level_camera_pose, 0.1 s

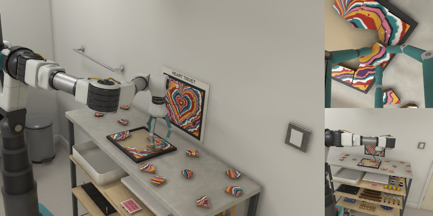R 15 745 1367, 1 100 0, 62 0 -79, 37, tips 0 -23 199, 22 10 200, -23 14 200. Base. Camera 792, 2 38 92, 100 -6 0
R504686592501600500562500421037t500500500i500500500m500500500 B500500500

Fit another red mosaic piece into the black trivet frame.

R504687592500600500558500419022t500509498i485494496m514492496
